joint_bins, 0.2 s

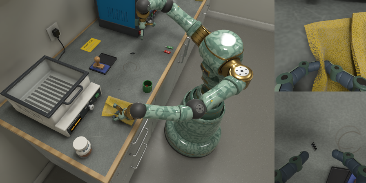R joints 139 55 -100 95 114 -110 -22, 399 -240 1000, 0 -1 -100, 44 90 0, 26, tips 0 -19 96, 0 18 96. L joints 90 20 -56 43 81 -62 60, 661 105 858, 52 -48 -71, -69 -73 -1, 0, tips 0 7 93, 0 -3 92. Torso joints 210. Camera 699 569 1629, -19 -58 -79, -95 32 -1

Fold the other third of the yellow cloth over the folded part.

128 129 128 129 128 128 129 80 128 128 128 128 128 128 133 137 116 164 105 124 159 0 128 127 127 128 128 128 128
